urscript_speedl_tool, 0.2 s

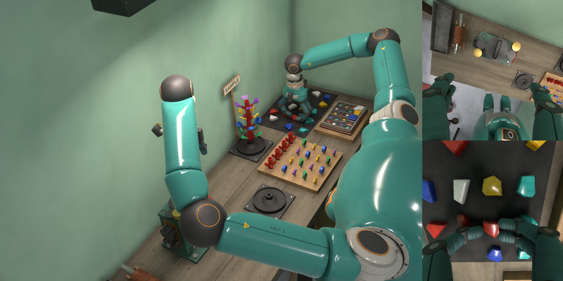R 183 1072 1402, -1 100 0, 84 0 -54, 22, tips 0 -22 130, 12 16 131, -12 16 132. L -143 772 842, 0 100 0, 34 0 94, 126, tips 0 75 145, 12 -74 147, -12 -74 147. Base. Camera 1080, -8 63 77, 99 13 0

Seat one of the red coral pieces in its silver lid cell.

speedl(in_tool([0.000, 0.000, 0.000, 0.00, 0.00, 0.00]), a=5) # right
rq_move(242) # right
set_thumb([0.000, 0.024, -0.016]) # right
set_index([0.000, -0.018, -0.013]) # right
set_middle([0.000, 0.001, -0.012]) # right
speedl(in_tool([0.000, 0.000, 0.000, 0.00, 0.00, 0.00]), a=5) # left
rq_move(0) # left
set_thumb([0.000, 0.000, 0.000]) # left
set_index([0.000, 0.000, 0.000]) # left
set_middle([0.000, 0.000, 0.000]) # left
set_base([0.000, 0.000, 0.00])
